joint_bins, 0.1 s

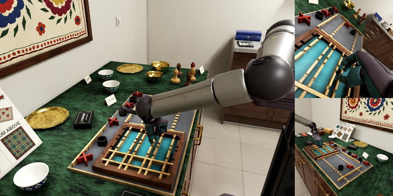R joints -76 95 -63 85 51 61 98, 468 166 84, 0 0 -100, 1 -100 0, 14, tips 15 33 124, 24 62 126, 6 62 126, -10 40 66, -21 39 59. Torso joints 885. Base. Camera 256 861 643, 28 -84 -46, -95 -32 -1

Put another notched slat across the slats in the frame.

135 127 129 135 131 119 117 36 128 128 128 128 128 128 128 128 128 128 128 128 128 128 128 128 128 128 128
